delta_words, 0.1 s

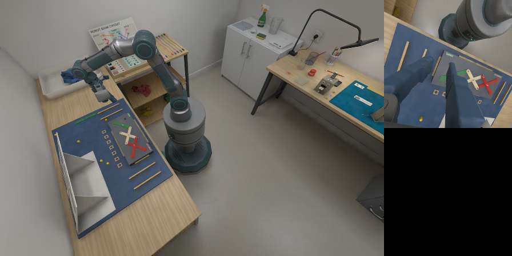R -532 754 737, 28 96 2, 66 -18 -73, 32. Base. Camera 1778, -2 83 56, 100 2 0

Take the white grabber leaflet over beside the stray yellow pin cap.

R left 4 up 16 near 56 tipnear 3 cw 12 B500500500
